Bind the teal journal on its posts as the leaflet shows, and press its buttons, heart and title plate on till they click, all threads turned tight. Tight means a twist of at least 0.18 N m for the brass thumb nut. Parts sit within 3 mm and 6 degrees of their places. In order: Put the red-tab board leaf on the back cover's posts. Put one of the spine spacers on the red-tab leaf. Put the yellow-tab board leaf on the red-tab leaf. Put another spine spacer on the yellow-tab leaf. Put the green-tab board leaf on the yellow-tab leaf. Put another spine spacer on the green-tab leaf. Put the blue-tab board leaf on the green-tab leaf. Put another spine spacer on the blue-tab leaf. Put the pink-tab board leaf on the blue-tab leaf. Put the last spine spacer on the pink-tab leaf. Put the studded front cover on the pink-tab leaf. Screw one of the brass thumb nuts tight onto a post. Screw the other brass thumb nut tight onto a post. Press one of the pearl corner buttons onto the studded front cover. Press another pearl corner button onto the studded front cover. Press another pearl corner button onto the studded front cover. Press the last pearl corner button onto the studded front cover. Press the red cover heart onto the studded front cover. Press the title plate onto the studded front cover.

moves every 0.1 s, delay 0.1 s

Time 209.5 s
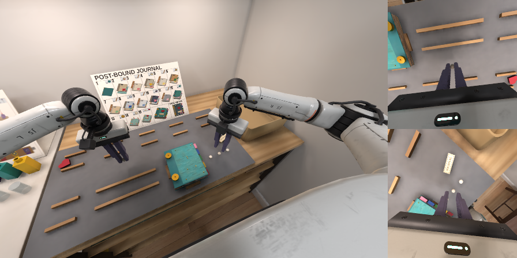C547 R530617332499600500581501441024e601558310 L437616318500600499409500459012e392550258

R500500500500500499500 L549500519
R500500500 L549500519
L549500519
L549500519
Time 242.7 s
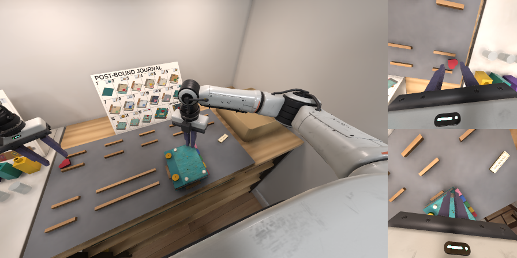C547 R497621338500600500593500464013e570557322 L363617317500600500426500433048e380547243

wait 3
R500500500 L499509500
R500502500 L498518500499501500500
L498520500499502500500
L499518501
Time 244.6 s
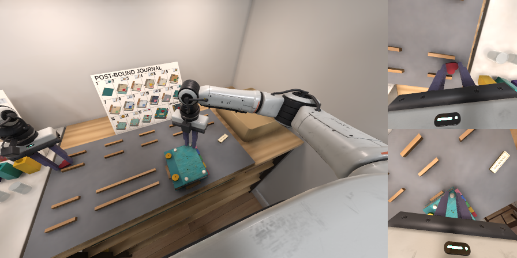C547 R497622338500600500593500464024e570557322 L362629317500600499425500434037e382552246

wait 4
L499500500
hold
hold
R501490500500499500500 L501486500
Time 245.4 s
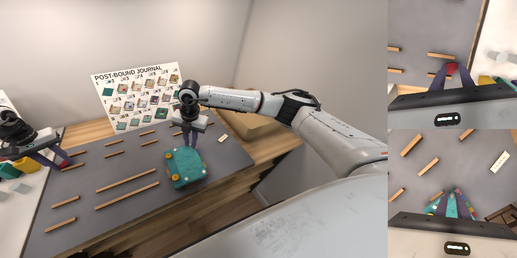C547 R497622338500600500593500464024e570557322 L362629317500600499425500434037e382552246

R504481502500497500540 L505474500501501500500
R516484506500488500540 L520470500500505500500
R528493511500479500540 L535474501499509500500
R537499516500472500540 L546484502500511500500
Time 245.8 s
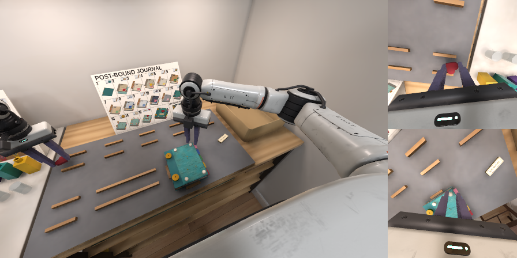C547 R502616340500600500597500477024e576554322 L368619317499600500421500438037e380547243

R542501518500468500540 L551494501500512499500
R544502518500467500520 L553499502499513499500
R544503518500467500500 L554501503499513499500
R543503517500468500500 L553501502499513499500
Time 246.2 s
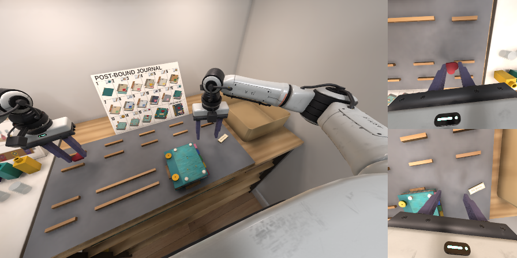C547 R521616348500600500597500525071e591552317 L391616318499600500411499454037e381548245

R540503516500470500500 L553501502500513499500
R531502513501476499500 L553500502500513499500
R521501509501484499500 L553500502500512499500
R511501504500492500500 L553500502500513500500
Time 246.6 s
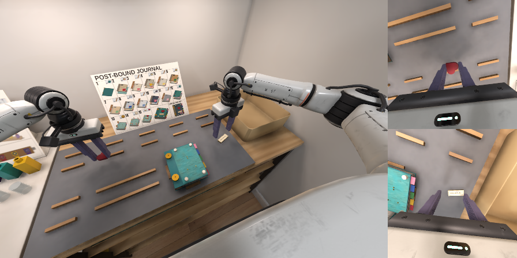C547 R536617354500600500579500561071e599550313 L414616319500600500404500473037e386549251

R503501501500497500500 L553500502500513500500
R500500500 L552500503500513499500
L552501502500513499500
L553500502500513500500
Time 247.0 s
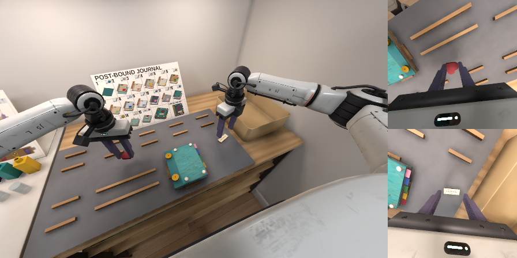C547 R538618355500600500576500565071e600550313 L438616321500600500400500493037e395550261

L553500503500512500500
L552500503500512499500
L552500502500513499500
L553500502500513500500
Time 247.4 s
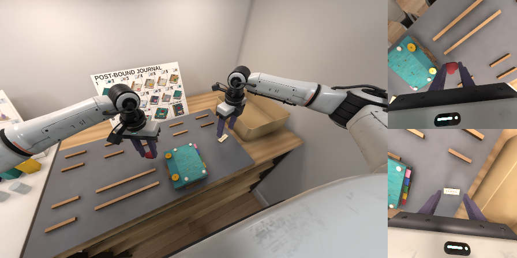C547 R538617355500600500576500565071e600550313 L461616322500600499401500512037e409550271

L553500503501513500500
L549500503501512499500
L544501502500511499500
L534504501500508499500
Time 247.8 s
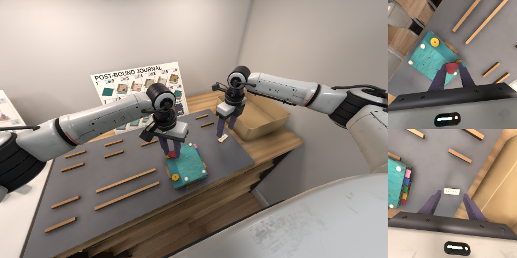C547 R538617355500600500576500565071e600550313 L484616323500600499405500531037e426550278

L522506501501505500500
L510505501
hold
hold
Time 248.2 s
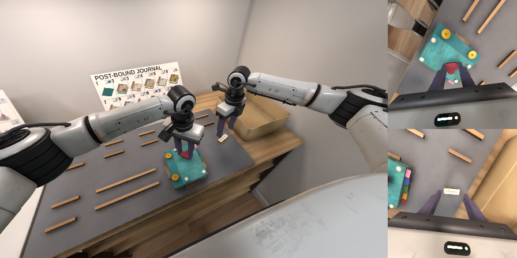C547 R538617355500600500576500565071e600550313 L492618323500600500407500537037e431551280

hold
hold
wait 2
L501502500
L501505500
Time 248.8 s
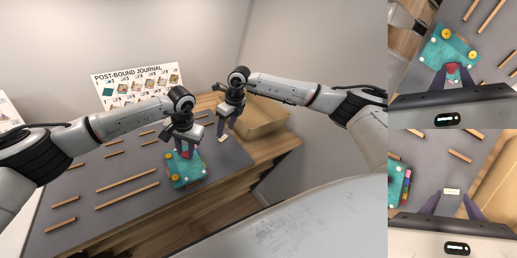C547 R538617355500600500576500565071e600550313 L492618323500600500407500537037e431551280

L501506500
L500506500
L500506500
L500507500
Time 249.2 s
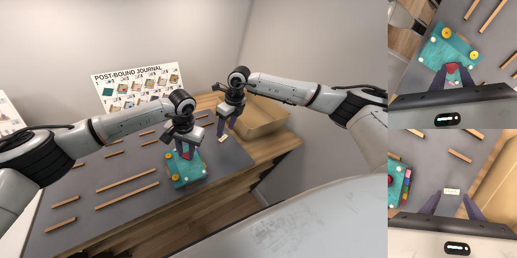C547 R538617355500600500576500565071e600550313 L492621323500600500407500537037e432552279

L500509500
L500514500
hold
hold
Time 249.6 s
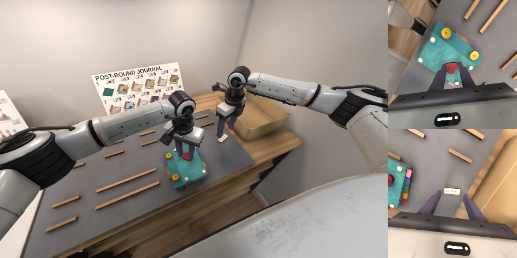C547 R538617355500600500576500565071e600550313 L492622324500600500407500537037e432552280

L500508500
L500503500
L500500500
L500498500
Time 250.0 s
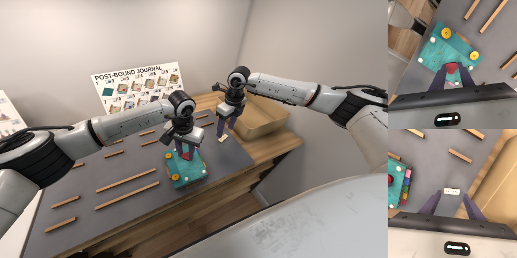C547 R538617355500600500576500565071e600550313 L492621323500600500407500537037e431552279

hold
hold
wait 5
R500509499500498500500 L500500500
R499518498500495500500 L500501500
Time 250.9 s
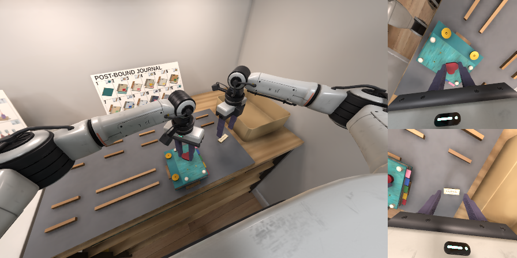C547 R538619355500600500575500566071e600550313 L492621323500600500407500537037e431552279

R499520498500495500500
R500518499500497500500
R501516500
R500513500
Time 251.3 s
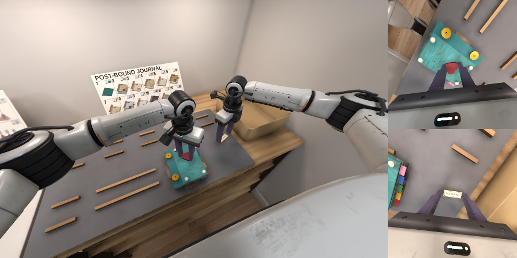C547 R538627354500600500572500569071e599553312 L492621323500600500407500537037e431552279

R500508500
hold
hold
R500500500500500500477 L500501500499500500510
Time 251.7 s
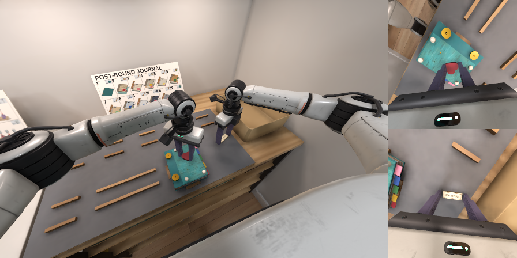C547 R538629354500600500572500569071e599554312 L492621323500600500407500537037e431552279

hold
hold
hold
hold
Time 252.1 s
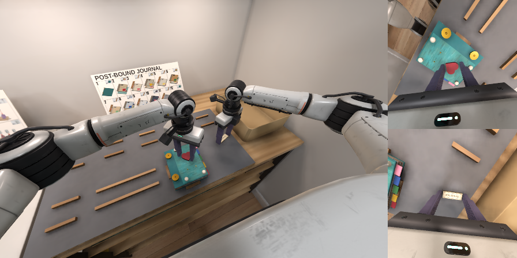C547 R538629354500600500572500569059e599554312 L492621323500600500407500537047e431552279

L500500500
hold
hold
R499487499 L498490500
R497474497500501500500 L493481500
